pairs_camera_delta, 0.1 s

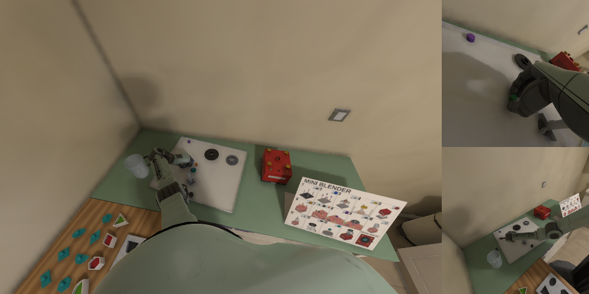R -247 129 1035, 5 63 78, 86 -42 28, 22, tips 20 36 149, 31 77 150, 8 76 150, -14 48 79. Base. Head -29 49. Camera 893, 0 -65 -76

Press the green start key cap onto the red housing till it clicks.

position x=+0 y=+0 z=+0 rotation rx=+0.1 ry=-0.1 rz=+0.0 grip=-1 thumb thumb_x=+0 thumb_y=+1 thumb_z=+0 index index_x=+0 index_y=+0 index_z=+0 middle middle_x=+0 middle_y=-1 middle_z=+0 ring ring_x=+0 ring_y=+0 ring_z=+0 | base forward=+0 left=+0 turn_left=+0.0
